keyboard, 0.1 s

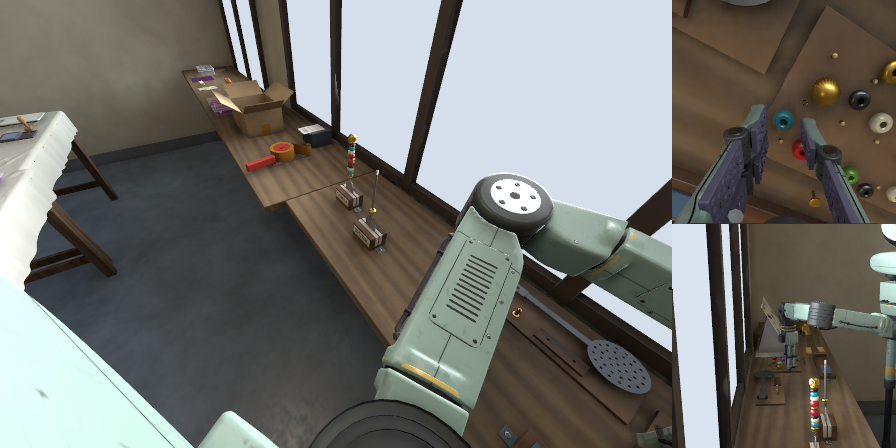R 503 511 29, 0 100 0, 85 0 -53, 30. Base. Camera 1337, 0 68 73, 100 0 0

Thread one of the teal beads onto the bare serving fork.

> f4
